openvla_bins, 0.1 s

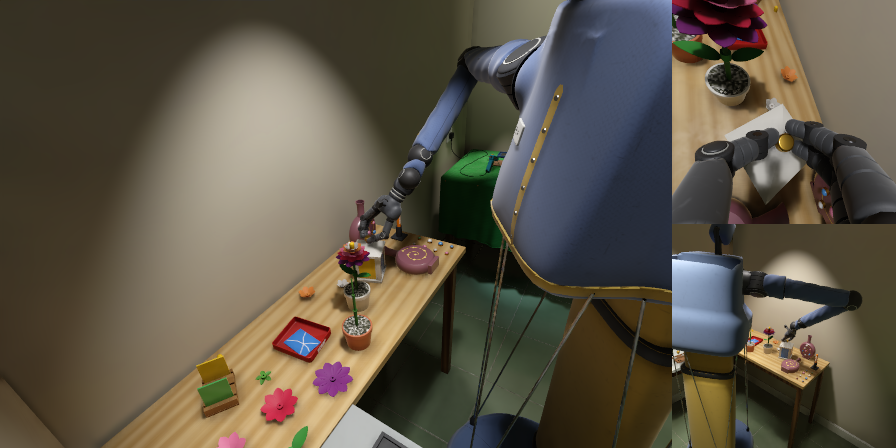R 121 47 1329, -53 79 30, -57 -60 57, 11, tips 0 -17 176, 15 11 175, -15 20 178. Base. Camera 883, -12 -87 -48

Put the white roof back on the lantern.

128 130 129 128 128 128 0 128 128 128 128 128 128 128 128 128 128 128 128
